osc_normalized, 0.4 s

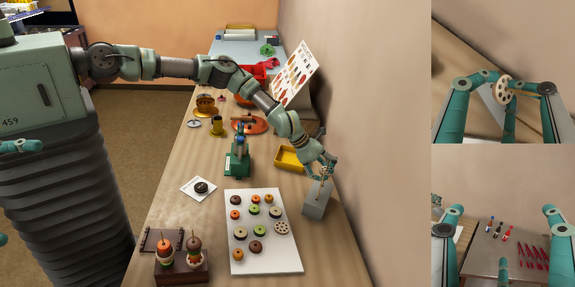R 499 -11 506, 63 77 -7, 76 -63 -14, 142, tips 0 -82 147, 71 41 147, -71 41 147. L 423 803 129, 41 50 -76, 67 40 63, 31, tips 0 18 141, 27 1 142, -25 4 140. Base. Camera 886 129 764, -73 38 -57, 47 88 -2

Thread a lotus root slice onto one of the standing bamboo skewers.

[0.002, 0.005, -0.001, 0.000, 0.000, 0.000, -1.00, 0.000, 0.000, 0.000, 0.000, 0.000, 0.000, 0.000, 0.000, 0.000, -0.002, 0.003, -0.041, 0.004, -0.011, -0.006, 0.78, 0.000, 0.000, 0.000, 0.000, 0.000, 0.000, 0.000, 0.000, 0.000, 0.000, 0.000, 0.000]
